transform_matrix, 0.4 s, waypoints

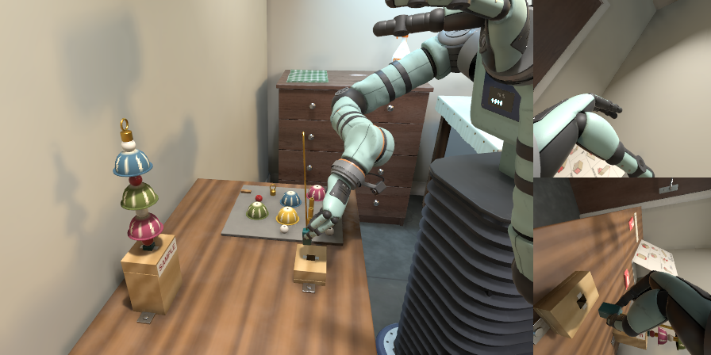R 531 71 91, 58 -19 -79, 37 93 5, 4, tips 13 27 104, 13 49 105, 5 38 53. L 546 315 475, 94 -35 1, -33 -88 -34, 81, tips 13 10 103, 18 -89 104, 3 -90 105. Base. Camera 690 601 483, -13 -88 -45, -99 16 -1
right matrix: -0.726 0.374 0.577 0.531 0.328 0.926 -0.188 0.071 -0.604 0.053 -0.795 0.091; gripper: 0.004; thumb: 0.013 0.027 0.104; index: 0.013 0.049 0.105; middle: 0.005 0.038 0.053
left matrix: -0.126 -0.329 0.936 0.546 -0.318 -0.880 -0.352 0.315 0.940 -0.342 0.006 0.475; gripper: 0.081; thumb: 0.013 0.010 0.103; index: 0.018 -0.089 0.104; middle: 0.003 -0.090 0.105
base: 0.000 0.000 0.000

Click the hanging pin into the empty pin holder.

right matrix: -0.720 0.327 0.612 0.524 0.254 0.945 -0.206 0.079 -0.645 0.006 -0.764 0.069; gripper: 0.000; thumb: 0.016 0.051 0.095; index: 0.018 0.027 0.094; middle: 0.005 0.037 0.054
left matrix: -0.126 -0.329 0.936 0.546 -0.319 -0.880 -0.352 0.315 0.939 -0.343 0.006 0.475; middle: 0.003 -0.089 0.105
